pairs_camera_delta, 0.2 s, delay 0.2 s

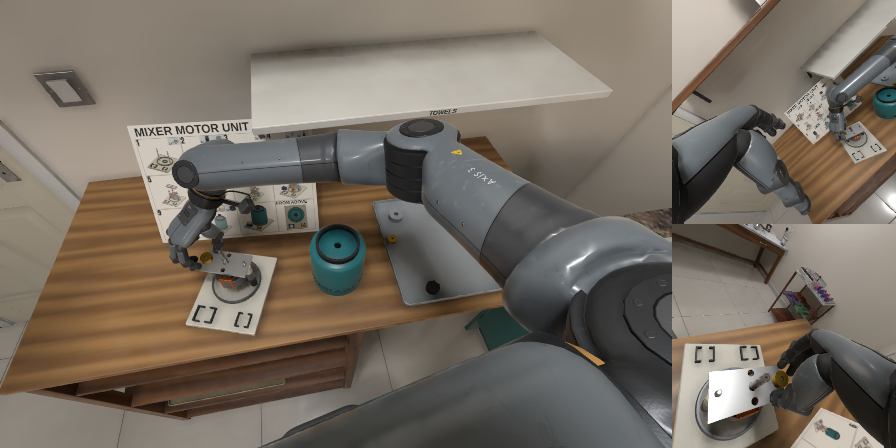R -279 67 651, 0 59 81, -77 52 -38, 32, tips 16 22 123, 26 72 125, 6 71 124, -13 40 65. L -423 -48 163, -1 60 80, -1 80 -60, 96, tips 17 13 122, 29 -106 123, 6 -107 125, -18 -107 121. Base. Head -20 54. Camera 1590, 0 -59 -80

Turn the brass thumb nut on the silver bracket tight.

R: position x=-1 y=+1 z=+1 rotation rx=-0.6 ry=-18.3 rz=-24.9 grip=-9 thumb thumb_x=+1 thumb_y=+4 thumb_z=+0 index index_x=+0 index_y=-8 index_z=+0 middle middle_x=+0 middle_y=-7 middle_z=+1 ring ring_x=+0 ring_y=+0 ring_z=+1 | L: position x=-1 y=+0 z=+1 rotation rx=+0.0 ry=+0.1 rz=+0.0 | base forward=+0 left=+0 turn_left=+0.0
